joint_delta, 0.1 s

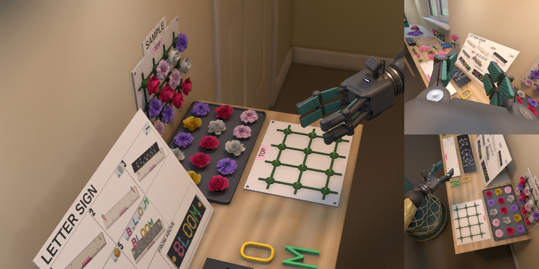R joints 131 48 70 141 24 19 106, 518 92 305, 39 90 -19, 89 -42 -16, 66. Torso joints 435. Base. Camera 110 869 963, 52 -58 -62, -77 -64 -5

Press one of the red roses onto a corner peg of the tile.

R600482392480565429453500 B500500500
